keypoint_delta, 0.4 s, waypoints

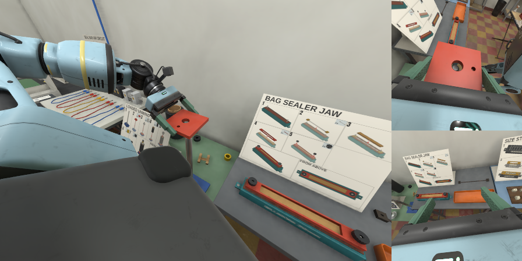R 454 77 -173, 34 57 75, 91 -1 -41, 110. L -36 245 349, 69 56 -45, -55 1 -83, 110. Base. Head 54 39. Camera 669, 0 63 78, 100 0 0

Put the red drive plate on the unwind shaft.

R500500500 L507653497505500509492500484 B500500500
